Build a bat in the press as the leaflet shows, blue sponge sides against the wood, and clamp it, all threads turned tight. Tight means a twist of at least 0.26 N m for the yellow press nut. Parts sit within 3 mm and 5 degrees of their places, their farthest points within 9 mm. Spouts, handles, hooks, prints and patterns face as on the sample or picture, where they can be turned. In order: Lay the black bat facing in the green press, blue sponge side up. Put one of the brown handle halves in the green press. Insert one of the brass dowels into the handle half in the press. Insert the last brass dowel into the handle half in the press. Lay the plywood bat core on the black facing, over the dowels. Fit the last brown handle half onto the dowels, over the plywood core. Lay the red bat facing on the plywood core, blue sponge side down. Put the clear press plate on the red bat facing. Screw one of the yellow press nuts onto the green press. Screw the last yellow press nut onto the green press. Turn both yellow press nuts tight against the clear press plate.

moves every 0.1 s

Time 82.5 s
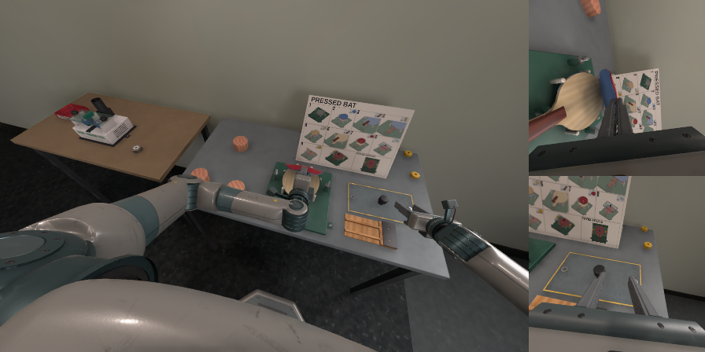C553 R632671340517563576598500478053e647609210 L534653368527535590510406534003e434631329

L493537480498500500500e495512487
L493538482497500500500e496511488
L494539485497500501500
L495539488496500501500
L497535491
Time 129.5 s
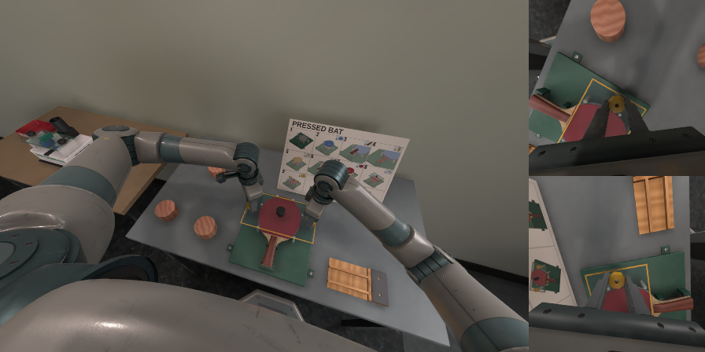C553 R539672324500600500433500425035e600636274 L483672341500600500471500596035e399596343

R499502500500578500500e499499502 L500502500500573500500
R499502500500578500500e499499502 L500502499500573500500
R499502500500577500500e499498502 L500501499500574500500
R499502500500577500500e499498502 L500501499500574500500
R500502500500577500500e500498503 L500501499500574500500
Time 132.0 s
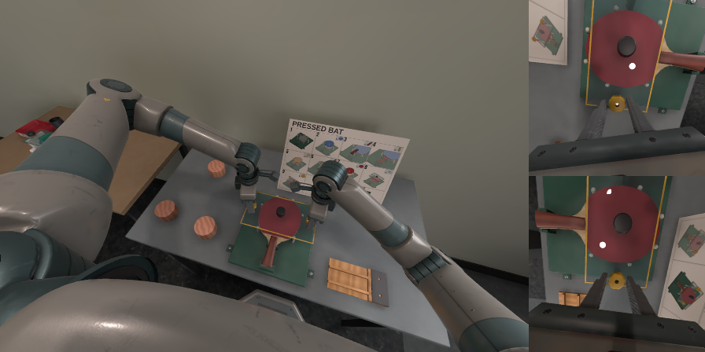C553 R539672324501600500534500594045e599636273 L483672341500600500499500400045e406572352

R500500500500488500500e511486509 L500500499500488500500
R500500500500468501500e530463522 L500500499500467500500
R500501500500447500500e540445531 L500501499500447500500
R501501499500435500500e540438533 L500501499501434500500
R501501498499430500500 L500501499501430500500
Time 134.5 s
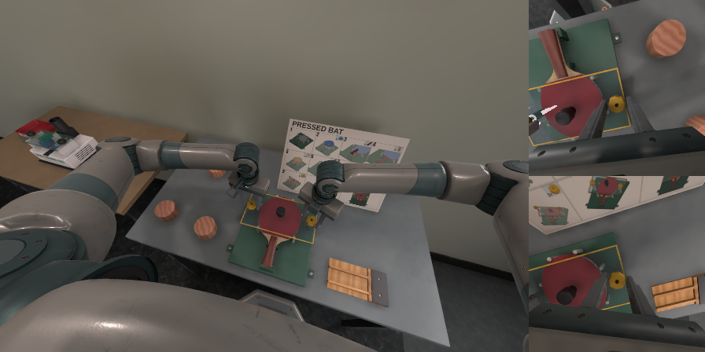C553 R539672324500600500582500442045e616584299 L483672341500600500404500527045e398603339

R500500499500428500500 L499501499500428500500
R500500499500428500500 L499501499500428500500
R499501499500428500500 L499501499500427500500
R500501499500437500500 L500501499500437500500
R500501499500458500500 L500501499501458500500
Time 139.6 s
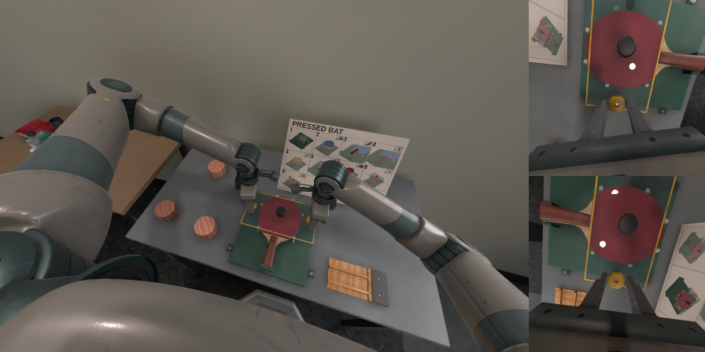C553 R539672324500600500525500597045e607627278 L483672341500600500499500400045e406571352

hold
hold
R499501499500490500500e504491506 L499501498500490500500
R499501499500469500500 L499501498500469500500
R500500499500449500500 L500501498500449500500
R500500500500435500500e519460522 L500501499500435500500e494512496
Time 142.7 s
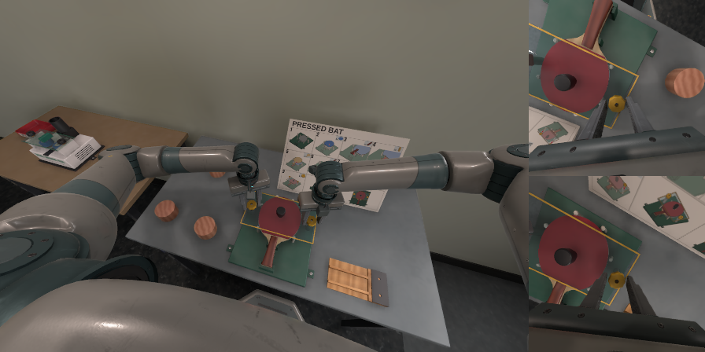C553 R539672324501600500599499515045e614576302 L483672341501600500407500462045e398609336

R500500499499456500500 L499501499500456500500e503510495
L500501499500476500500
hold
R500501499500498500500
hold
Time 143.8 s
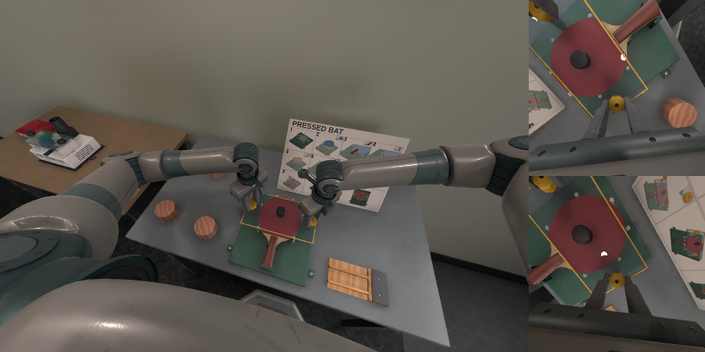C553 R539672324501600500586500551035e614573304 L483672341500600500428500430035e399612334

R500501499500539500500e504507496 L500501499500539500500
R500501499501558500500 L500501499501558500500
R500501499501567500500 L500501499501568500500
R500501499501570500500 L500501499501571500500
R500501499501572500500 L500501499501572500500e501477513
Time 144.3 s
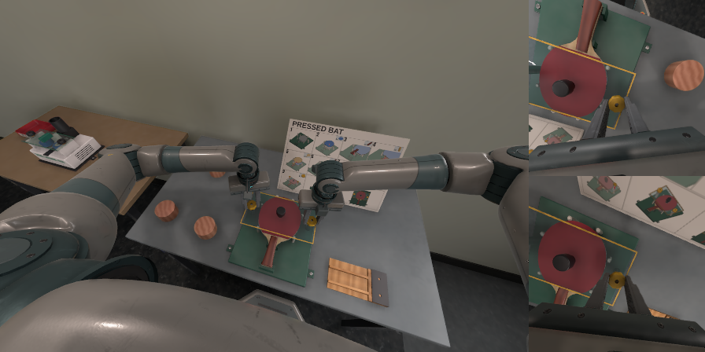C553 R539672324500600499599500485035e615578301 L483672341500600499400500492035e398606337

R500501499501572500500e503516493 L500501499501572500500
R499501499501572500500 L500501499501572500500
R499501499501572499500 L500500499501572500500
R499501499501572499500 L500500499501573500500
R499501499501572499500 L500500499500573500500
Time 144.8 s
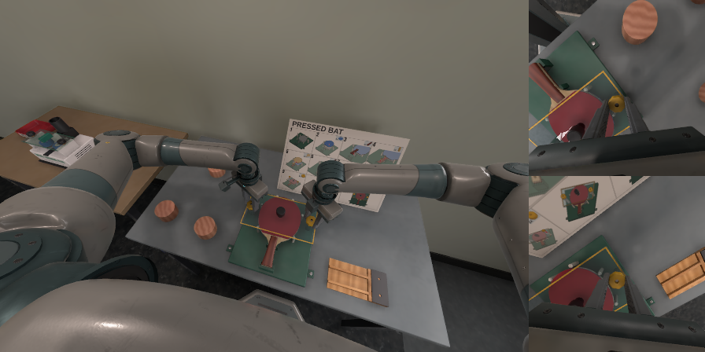C553 R539672324500600499543500410035e617586298 L483672340500600500437500578035e399598341

R499501499500572499500 L500500500500573500500
R499500499500572499500 L500500500500572500500
R499500499500572499500 L500500500500572500500e503478510
R499500500500572499500 L500500499500572499500
R499500500500572499500e497519493 L500500499500573500500
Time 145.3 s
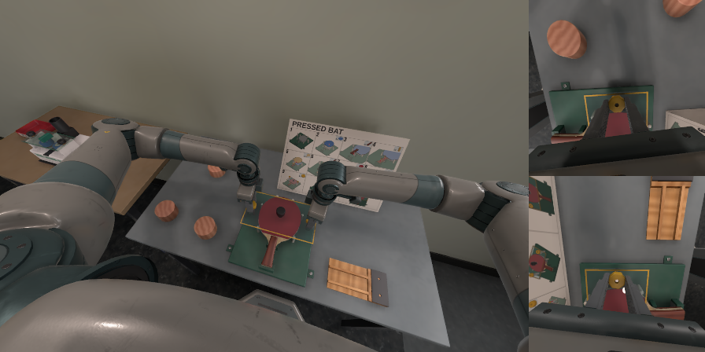C553 R539673324500600500450500414035e617596293 L483672341500600500530500595035e400591345

R499500500500573499500 L500500499500573500500
R499500500500573499500 L499500499500573500500
R499500500500572499500 L500500499500572500500
R499500500500572499500e494521492 L500500499500572500500
R499500500499572499500 L500500499500572500500
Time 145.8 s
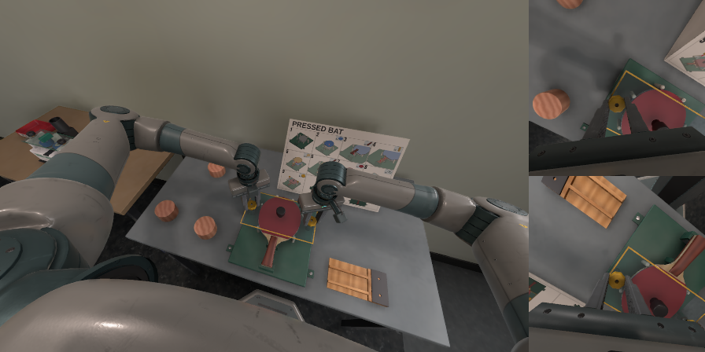C553 R539673324500600500400500494035e616605289 L483672341500600500596500528035e401585347

R500500500499572500500 L499500500500573500500e506477508
R500500500500572500500 L499500500500573500500
R500500500500572500500 L499500500500572500500
R500500500500573500500e490523490 L500500500500572500500
R500500500500573500500 L500500500500572500500
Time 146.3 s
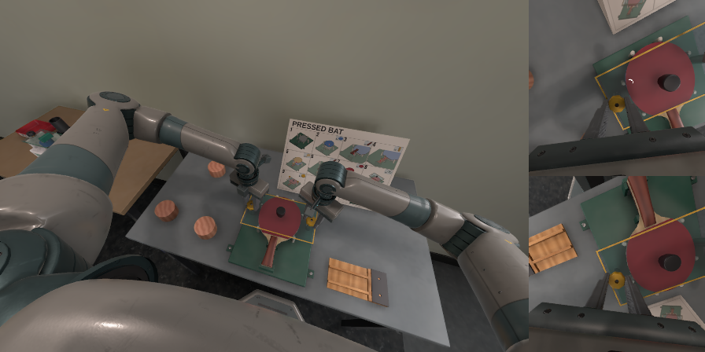C553 R539673324500600500439500579035e613615284 L483672341500600500577500436035e404577350

R500500500500572500500 L500500500500573500500
R500500500500571500500 L500500500500571500500
R500500500500555500500 L499500500500555500500
L499500500500533500500
hold
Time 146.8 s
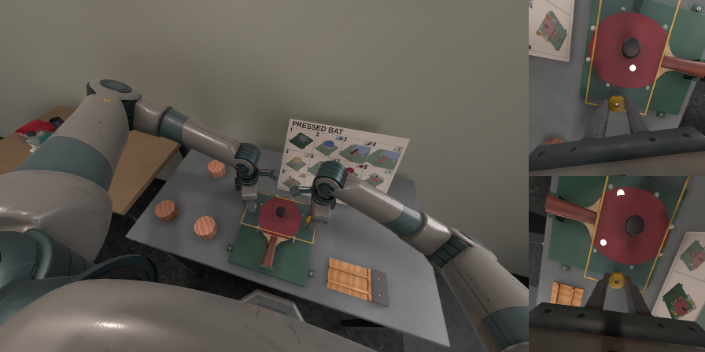C553 R539673324500600500519500598035e608625280 L483672341501600500503500400035e406572352

hold
R500500499500501500500
hold
hold
R500500499500500500510 L500499500500500500510
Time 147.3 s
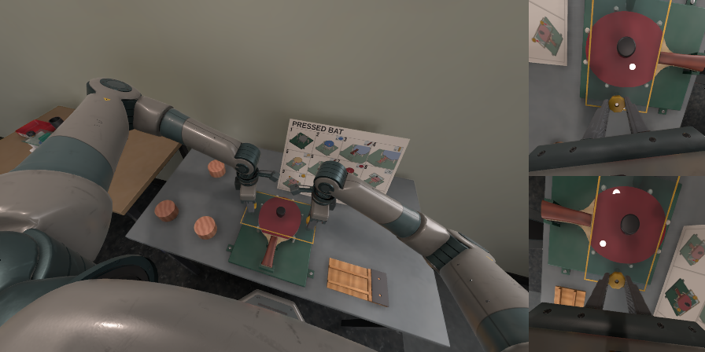C553 R539673324500600500523500597035e608625279 L483672341501600500499500400038e406571352

hold
R500500499
L499501498
R500500499500491500500e504492506 L499501498500491500500
R500500499500471500500 L499501498500471500500
R500500499500451500500 L500501499500451500500e498507498
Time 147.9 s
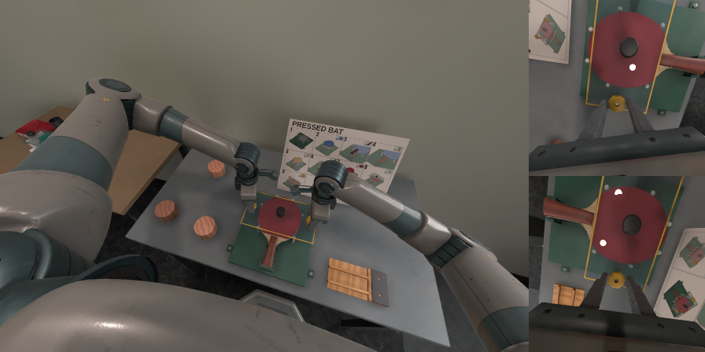C553 R539672324500600500515500599045e609624280 L483672341501600500507500400045e406572352

R500500499500436500500 L500500499500437500500
R500501499499430500500 L500500500500431500500
R499501499499428500500e512469516 L499501499500428500500
R499501499499428500500 L500501499500428500500
R500500499500428500500 L500501499500427500500
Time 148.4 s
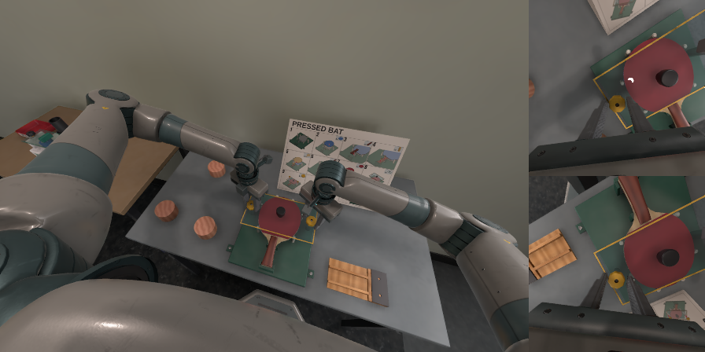C553 R538672324501600500431501572045e613613286 L483672341500600500583499444045e403578350

R500500499499428500500 L500500499500428500500
R501500499499428501500 L500501499500428500500
R500500499499428500500e506472514 L499501499500428500500
R500501499500428500500 L500501499500427500500
R500500499500428500500 L499501499500427500500
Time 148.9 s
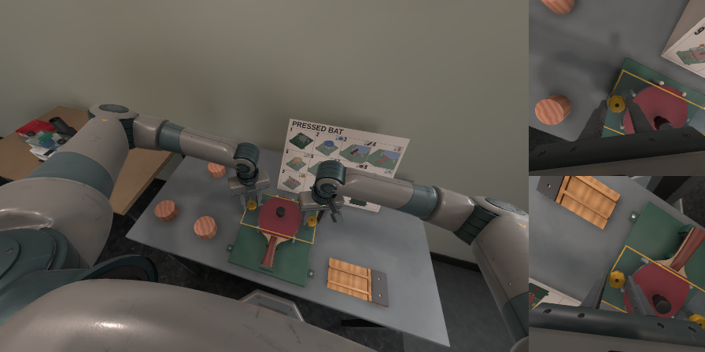C553 R539672324501600500401501483045e616603290 L483672341501600500593500538045e401585347

R500500499500428500500 L500500499500428500500e499513495
R500500499499428500500 L500500499500428500500
R499501499499428500500 L500500499500428501500
R499501499499428500500e501473512 L500501499500428500500
R499501499500427501500 L499501499500428500500
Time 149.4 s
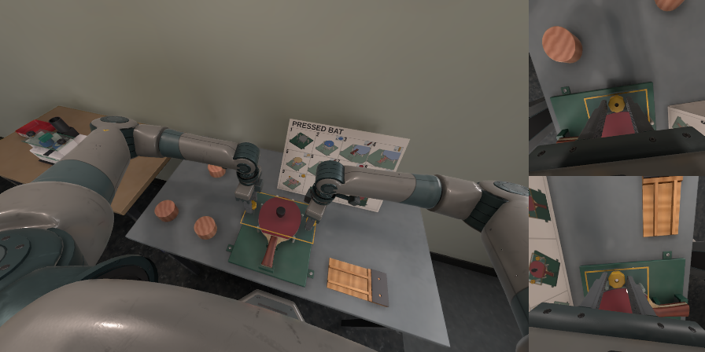C553 R538672324501600500459500409045e616594295 L483672341500600500520500598045e399592344

R500500499500427501500 L500501499500428500500
R500500499500428500500 L499501499500427500500
R501500499500428500500 L500501499500427500500
R500501499500428500500 L500501499500427500500e500516493
R500500499500428500500 L500501499500428500500
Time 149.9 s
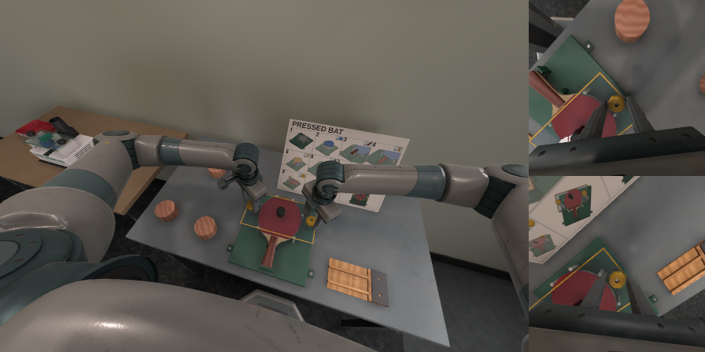C553 R539672324500600500553500415045e616586298 L483672341500600500430500571045e398600341

R500500499500428500500 L500500499500428500500
R500500499500428500500e496474510 L500500499500428500500
R500500500499427500500 L500501499500428500500
R500500499499427500500 L500501499500428500500
R500501499499428500500 L499501499500428500500e501518490
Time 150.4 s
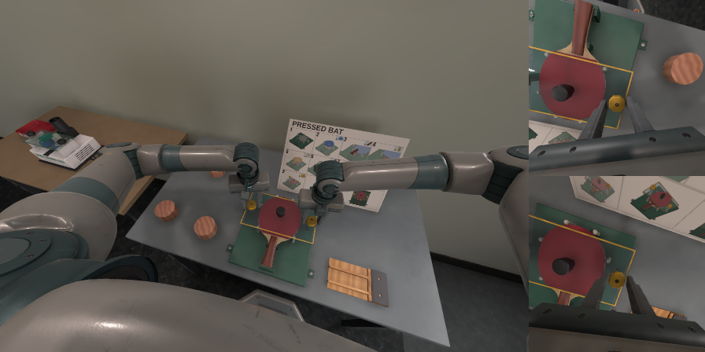C553 R539672324501600500600499498045e615577302 L483672341500600500402500481045e398607337

R500501499500436500500 L499501499500436500500
R500501499500456500500 L499501499500456500500
L500501499500476500500
hold
hold
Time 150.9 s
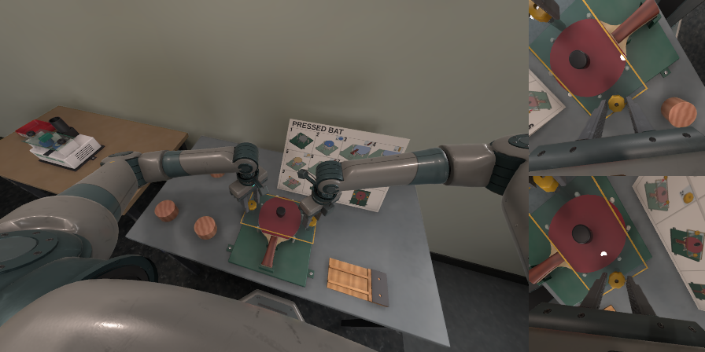C553 R539672324501600500585500553045e613572304 L483672341500600499428500430045e399612334

hold
R500500499500500500487 L500500499501500500487
hold
hold
R500501499
R500501499500501500500 L500501499500502500496
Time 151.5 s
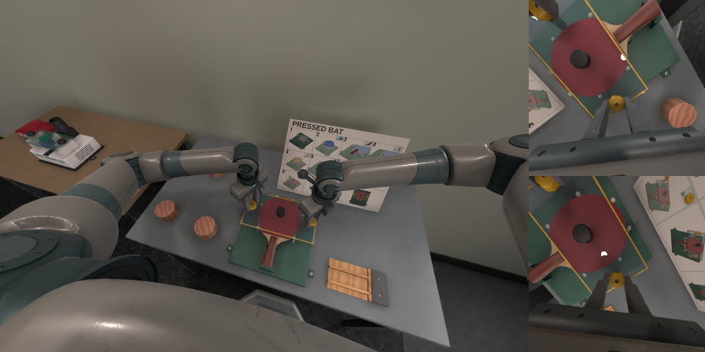C553 R539672324501600500585500553035e613572304 L483672341500600500429500430035e399612334

R500501499500518500496 L500501499500517500500
R500501499500539500500 L500501499500538500500
R500501499500558500500 L500501499500555500500e500481512
R500501499501567500500 L500501499500565500500
R500501499501571500500 L500500499500568500500
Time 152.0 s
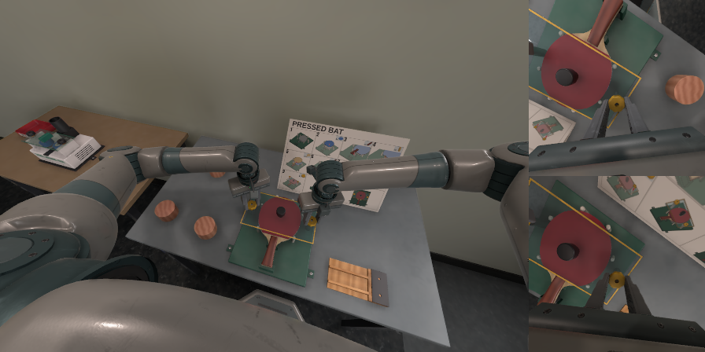C553 R539672324500600499600500506035e615576302 L483672341500600500404500470035e398607337

R500501499501572500500e504516493 L500500499500569500500
R500501499501572500500 L500500499500569500500
R500500499501572499500 L499500499500569500500
R500500499501572499500 L499500499500569500500e501478511
R499500499501572499500 L499500499500569500500
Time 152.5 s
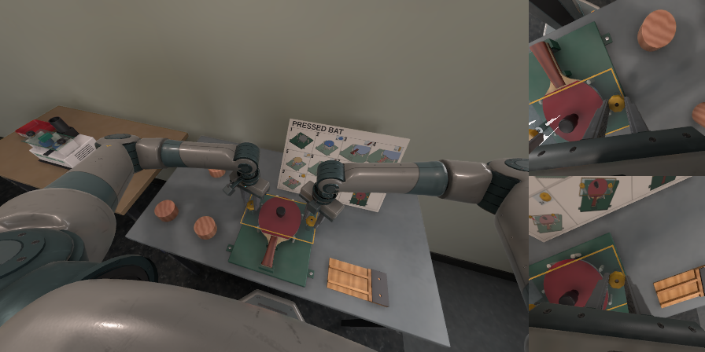C553 R539672324500600499561500421035e616584298 L483672341500600500420500559035e398600340

R499500499500573499500 L499500499500569500500
R499500499500573499500 L499500499500569500500
R499500499500573499500 L499500499500569500500
R500500499500572499500 L499500499500569500500e503480509
R500500499500572499500 L499500499500569500500
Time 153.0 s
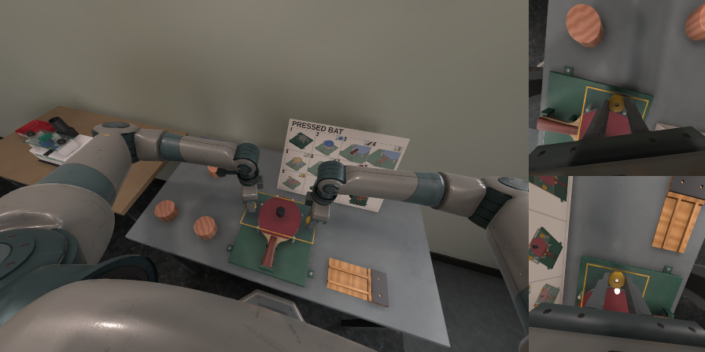C553 R538672324500600500468500405035e617594294 L483672340500600500500500600035e399594344

R500500500500572499500e497518493 L499500499500568500500
R499500500500572499500 L499500500500552500500
R499500500500572499500 L499500500500532500500
R499500500499573499500
R499500500499573499500e495521492
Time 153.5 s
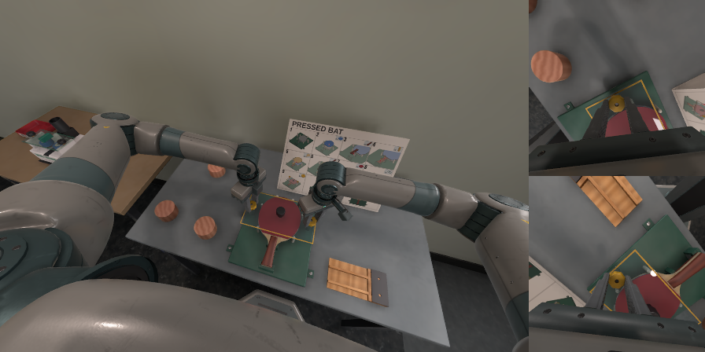C553 R538673324500600500404500474035e616603290 L483672341500600500560500580035e400589346

R500500500500573500500
R500500500500572500500
R500500500500572500500
R500500500500572500500e491523490
R500500500500573500500
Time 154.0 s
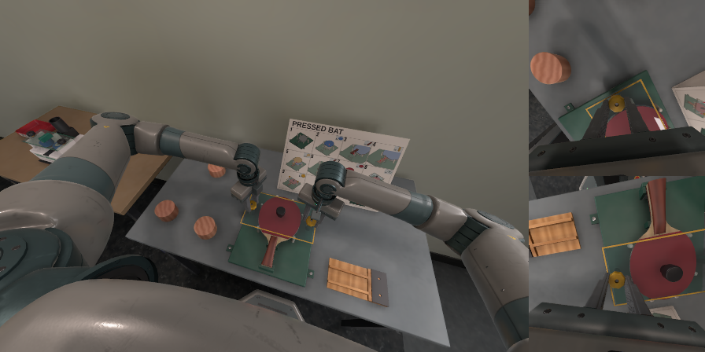C553 R538673324500600500424500565035e614613286 L483672341500600500561500579035e400589346

R500500500500573500500
R500500500500572500500e488524489
R500500500500571500500
R500500500500555500500
hold
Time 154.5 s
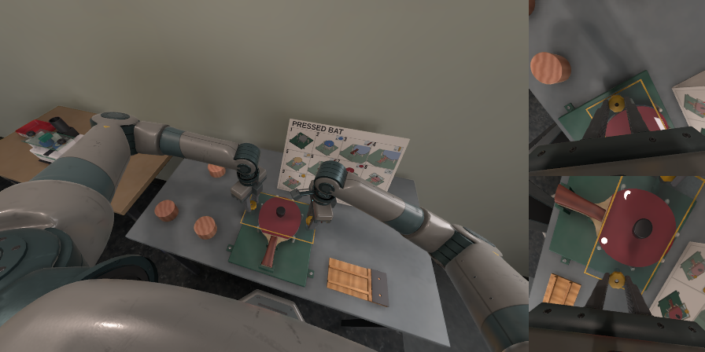C553 R539673324500600500509500600035e609623281 L483672341500600500561500579035e400589346

R500500499500515500500
hold
hold
hold
R500499499500499500500
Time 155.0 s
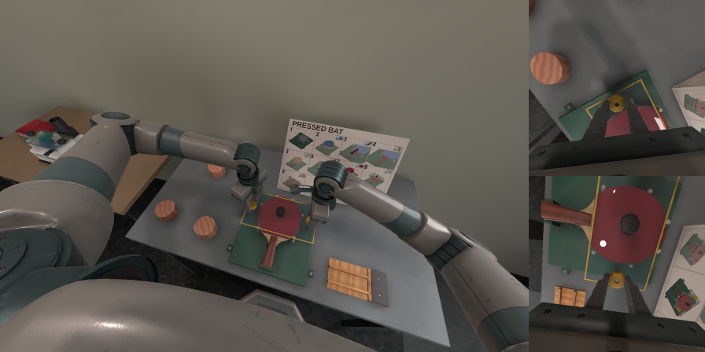C553 R539673324500600500523500597035e608624280 L483672341500600500561500579035e400589346

R500499499500499500510 L499500500500508500500
L499500500500529500500
R500499499500491500500 L499500500500551500500e503484506
R499501499500471500500 L499500500500567500500
R499501499500450500500 L499500500500574500500
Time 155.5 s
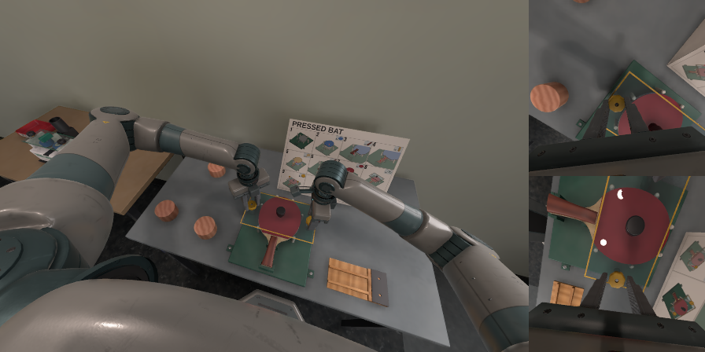C553 R539672324500600500508500600045e609623280 L483672341500600500593500538035e401586347

R500501500500436500500e513471516 L499500500500576500500
R500501499499430500500 L499500500500576500500
R500500499499429500500 L499500500500576500500e508476508
R500501499499428500500 L500500500500577500500
R500500499500428500500 L500500500500577500500
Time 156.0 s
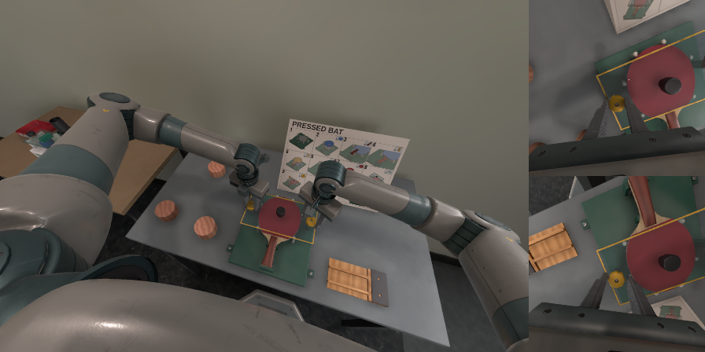C553 R539673324501600500424501565045e613613286 L483673341500600500580499440035e403578350

R500501499499428500500 L500500500500577500500
R500500499499428501500e507471514 L500500500500577500500
R500501499499428500500 L500499500501568500500
R500500499500428501500 L500499500501547500500
R500500499500428500500
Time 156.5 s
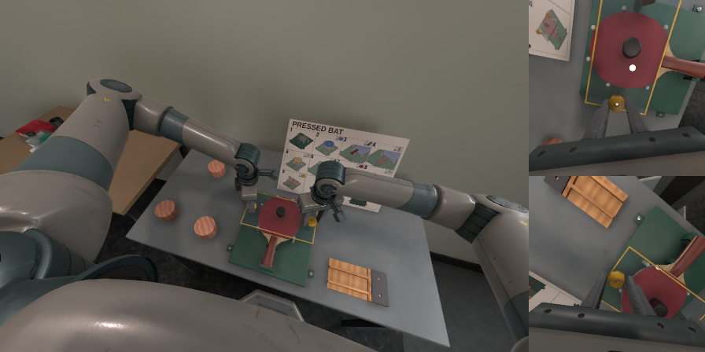C553 R539673324500600500404500473045e616603290 L483673340500600500504500400035e406572352

R500500499500427500500
R499500499500427500500e502473513
R499501499499427500500
R500500499499436500500
R500500499500456500500
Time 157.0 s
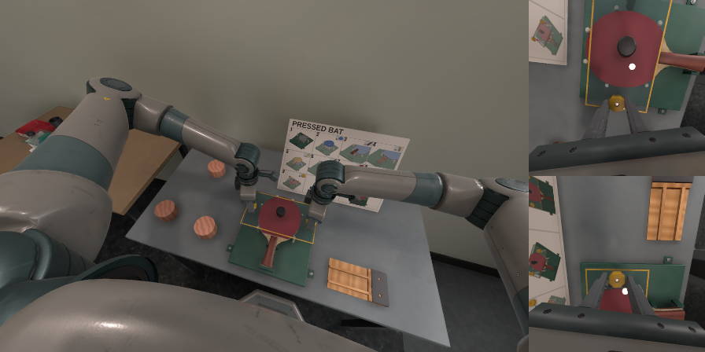C553 R539672324501600500466500406045e617593295 L483672340500600500499500400035e406571352

R500500499
hold
hold
hold
R500501499500500500487 L500499500501500500510
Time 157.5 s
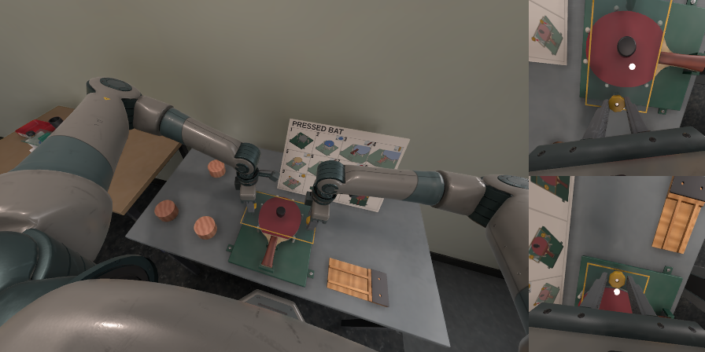C553 R539672324500600500478500402042e617592295 L483672340500600500499500400035e406571352

hold
hold
hold
R500501499500501500496 L500501498500499500500
R500501499500515500500 L500501498500483500500
R500501500500534500500 L500501498500461500500
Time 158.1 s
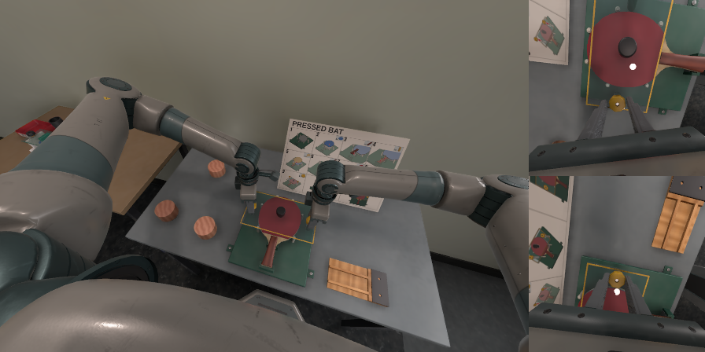C553 R539672324500600500476500403035e617592295 L483672341500600500502500400045e406571352

R500501500500550500500 L499501499500442500500
R500501499500559500500e499515493 L499501499500432500500e493513496
R500501499500562500500 L499501500500429500500
R500501499500562500500 L500501499500428500500
R500501499500562500500 L500501499500428500500
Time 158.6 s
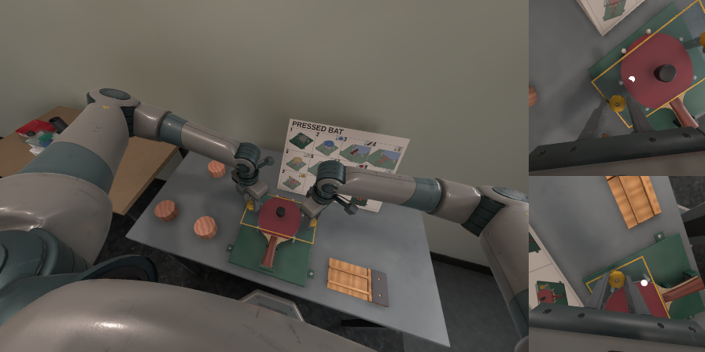C553 R539672324500600500416500445035e617599292 L483672341500600500577500436045e404577350

R500501499500562500500 L500501499500428500500
R500501499500563500500 L500500499500428500500
R500501499500562499500e496518492 L500500499501428500500e495514494
R500501499500548499500 L500501499501427500500
L499501499500429500500
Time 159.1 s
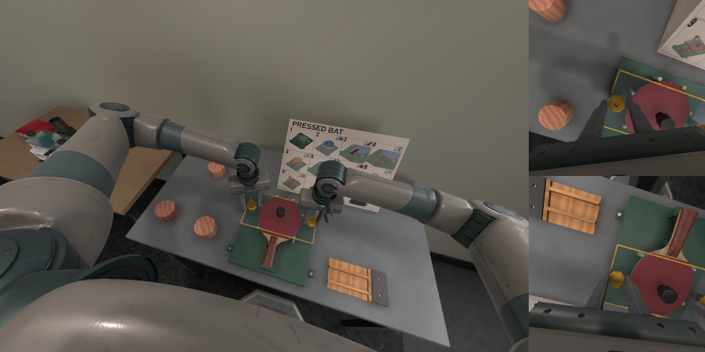C553 R539672324500600500403500523035e615607288 L483672341500600500596500528045e401584348

L500501499500445500500
L499501499500467500500
hold
hold
R500501499500502500500
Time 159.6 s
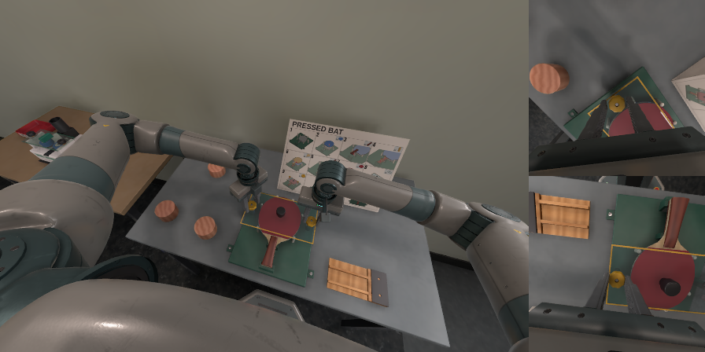C553 R539673324500600500405500532035e615608288 L483672341500600500572500570045e400588346

hold
R500501499500502500520 L500500499500500500487
hold
hold
R499500499
